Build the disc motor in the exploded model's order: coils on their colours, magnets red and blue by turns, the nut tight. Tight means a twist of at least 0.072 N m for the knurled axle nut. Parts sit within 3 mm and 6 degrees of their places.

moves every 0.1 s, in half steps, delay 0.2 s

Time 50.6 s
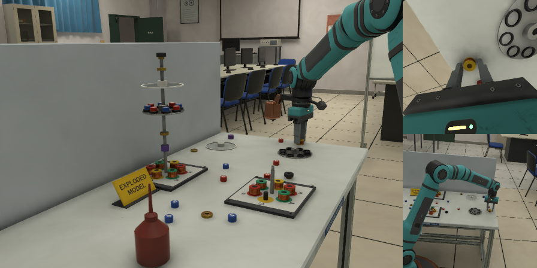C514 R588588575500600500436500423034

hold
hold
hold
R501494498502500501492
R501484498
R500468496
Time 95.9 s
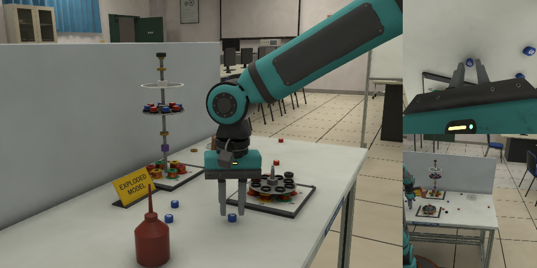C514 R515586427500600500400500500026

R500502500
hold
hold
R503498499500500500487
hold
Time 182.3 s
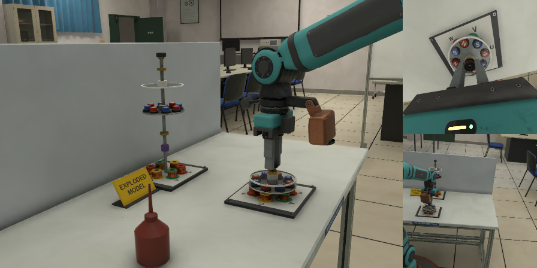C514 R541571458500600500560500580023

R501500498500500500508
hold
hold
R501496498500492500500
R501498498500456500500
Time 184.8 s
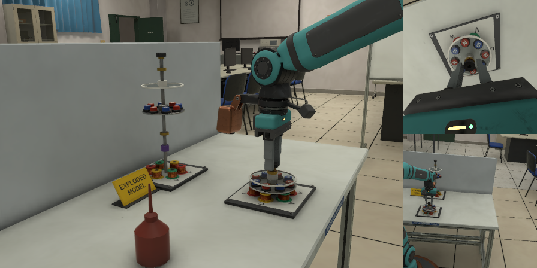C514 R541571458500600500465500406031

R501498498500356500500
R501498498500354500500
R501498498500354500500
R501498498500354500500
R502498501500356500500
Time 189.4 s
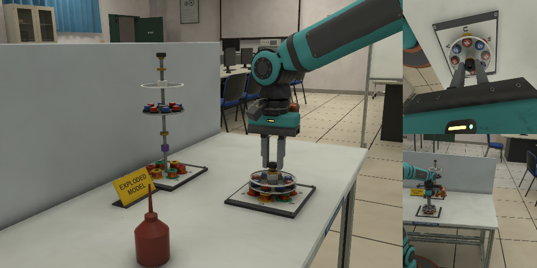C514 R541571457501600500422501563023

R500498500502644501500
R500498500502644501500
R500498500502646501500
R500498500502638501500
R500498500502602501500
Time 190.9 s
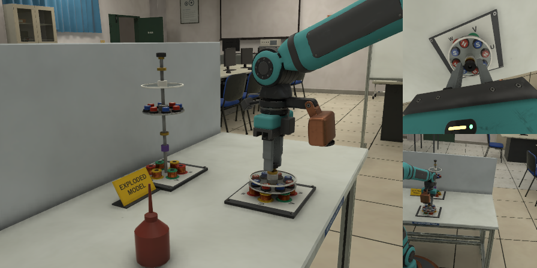C514 R541571457500600500561500579032

R500498500500454500500
R500498500500412500500
R501498498500380500500
R501498498500364500500
R501498498500358500500
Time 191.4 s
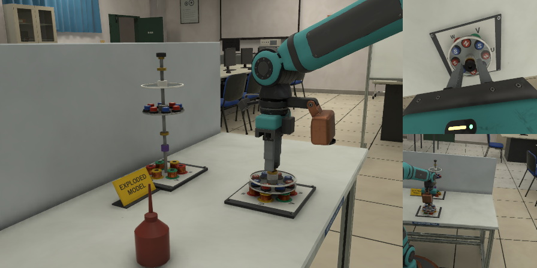C514 R541571458500600500537500593032

R501498498500356500500
R503498499502356501500
R503498499502356501500
R503498499502354501500
R501498498500354500500
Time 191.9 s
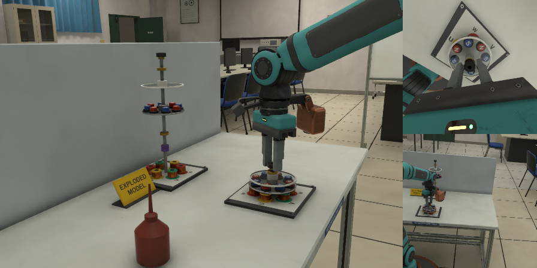C514 R541571458500600500444500583032

R501498498500354500500
R501498498500356500500
R501496498502356501500
R501496498502356501500
R501498498502356501500
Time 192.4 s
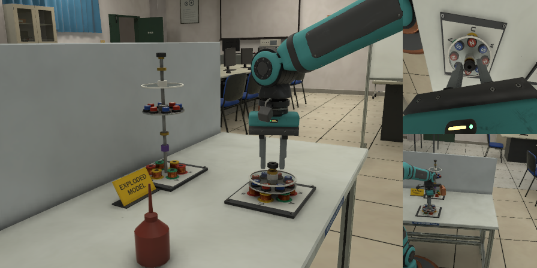C514 R541571457500600500400500498032

R501498498500356500500
R501498498500356500500
R500498500500354500500
R502498501499354502500
R503498499500354500500
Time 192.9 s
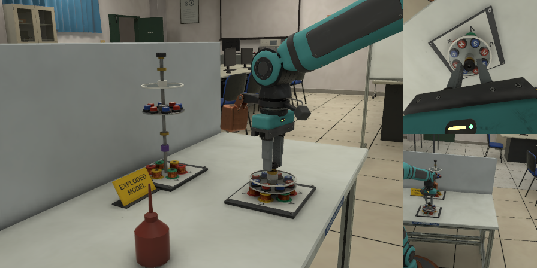C514 R541571457500600500447501415032

R503498499500356500500
R501498498500356500500
R500498500498356499500
R500498500498356499500
R501498498500356500500
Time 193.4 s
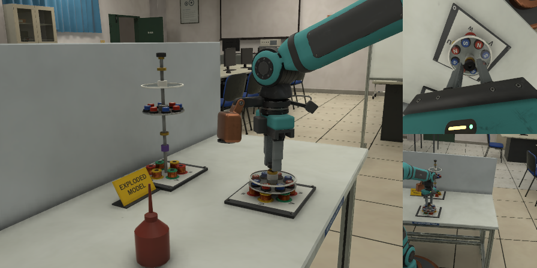C514 R541571457500600501543501410032

R501498498500356500500
R501498498500354500500
R501498498500354500500
R501498498500354500500
R501498498500362500500
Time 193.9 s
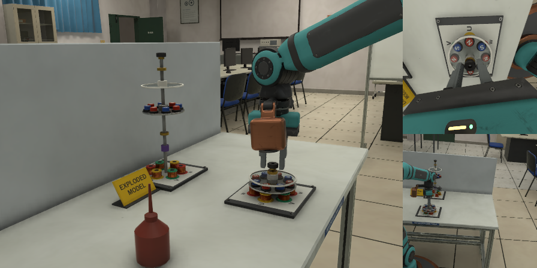C514 R541571457500600500599500487032

R502498501500400500500
hold
R501498498501476498500
R501498498
hold
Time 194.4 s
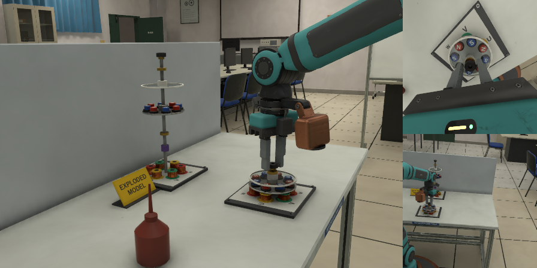C514 R541571458499600500583501556032

R501498498500500500500
R501498498500502500486
hold
hold
hold
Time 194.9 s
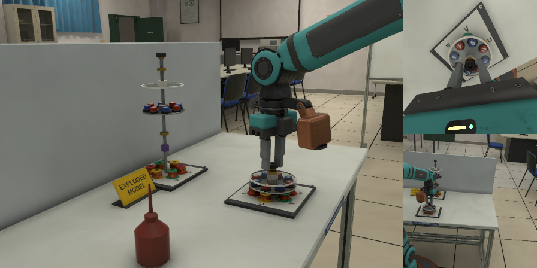C514 R541571458500600500582500557024

R501498498500506500500
R501498498500544500500
R501498498500586500490
R501498498500620500500
R501498498500636500500
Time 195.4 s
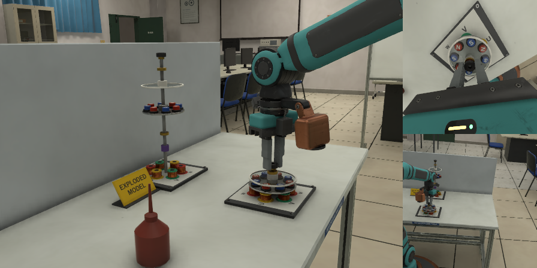C514 R541571458500600500591500541024

R499498497500642500500
R499498497500644500500
R499498497500644500500
R499498497500644500500
R499498497502644501500
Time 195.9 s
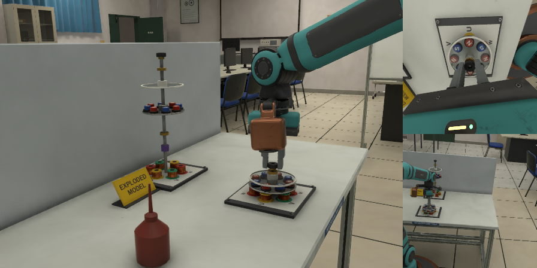C514 R541571458500600500586500449023

R498498499502646501500
R498498499500646500500
R498498499500646500500
R498498499502644501500
R498498499502644501500
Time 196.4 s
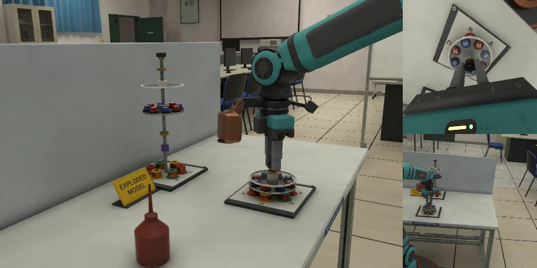C514 R541571457500600500504500400023

R498498499502644501500
R498498499500644500500
R498498499500646500500
R498498499500646500500
R498498499502646501500
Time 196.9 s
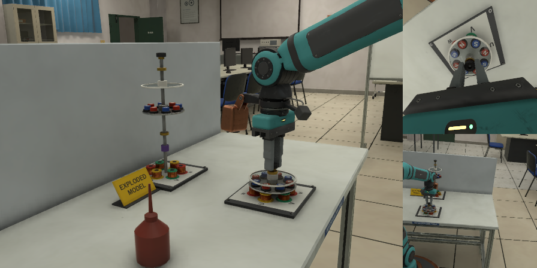C514 R541571457500600500418500442023

R500498500502644501500
R500498500501644503500
R500498500500644500500
R500498500500644500500
R500498500500644500500
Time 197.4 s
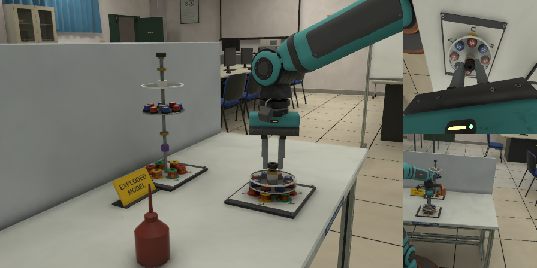C514 R541571457500600500407500537023

R500498500502644501500
R500498500502646501500
R500498500502646501500
R500498500500646500500
R500498500500644500500
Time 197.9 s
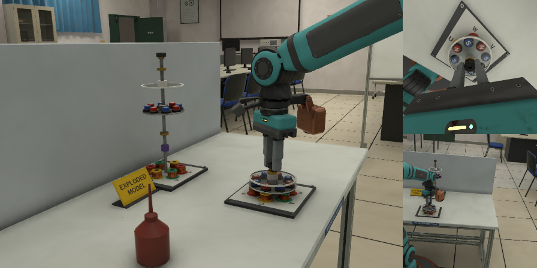C514 R541571457500600500481500598023

R500498500500638500500
R501498498502600501500
R501498498502558501500
hold
hold
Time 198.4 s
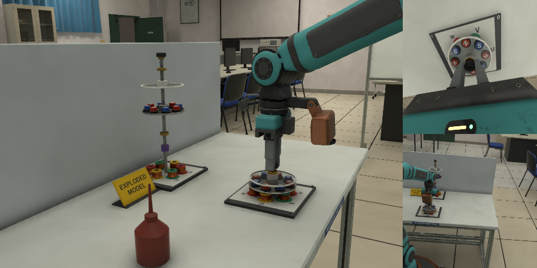C514 R541571458500600500558500582023

hold
hold
R501498498500500500510
R501498498500500500508
hold
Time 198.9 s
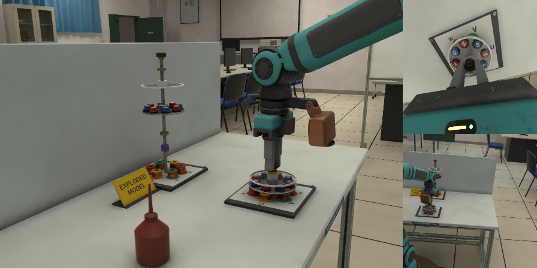C514 R541571458500600500560500580029

hold
R500498500500492500500
R500498500500456500500
R501498498500414500500
R501498498500380500500
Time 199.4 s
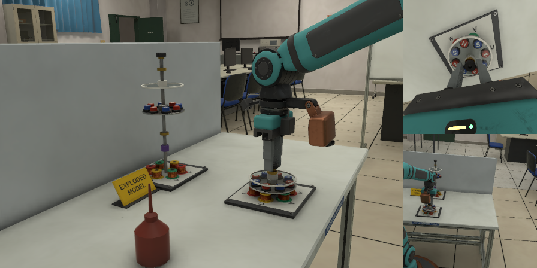C514 R541571458500600500551500586031

R501498498502364501500
R501498498502358501500
R501498498502356501500
R503498499502354501500
R503498499500354500500
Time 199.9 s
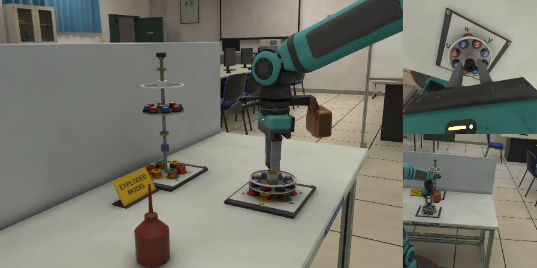C514 R541571457500600500471500596031

R501498498500354500500
R501498498502356501500
R501498498502356501500
R501498498502356501500
R501498498500356500500
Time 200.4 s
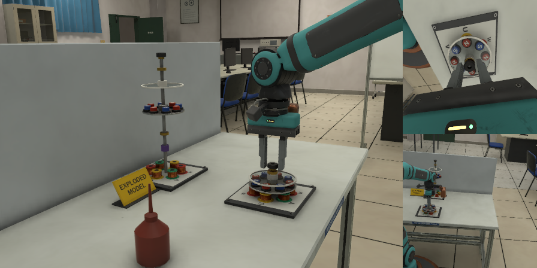C514 R541571457500600500404500527031

R500498500500356500500
R503498499500354500500
R503498499500354500500
R501498498500354500500
R501498498499356502500
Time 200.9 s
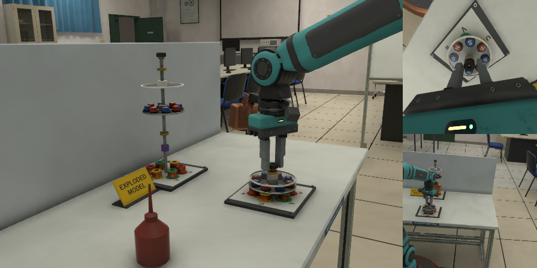C514 R541571457501600500425500434031

R500498500499356502500
R503498499499356502500
R501498498500356500500
R501498498500356500500
R500498500500356500500
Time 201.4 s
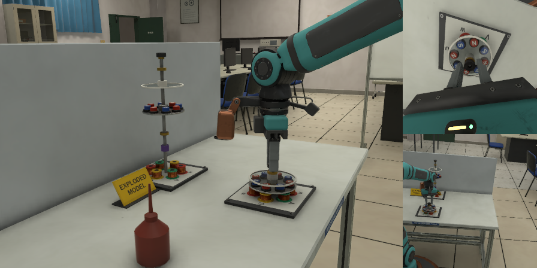C514 R541572457500600500514500401031

R500498500500354500500
R500498500500354500500
R501498498500354500500
R501498498500356500500
R503498499500356500500
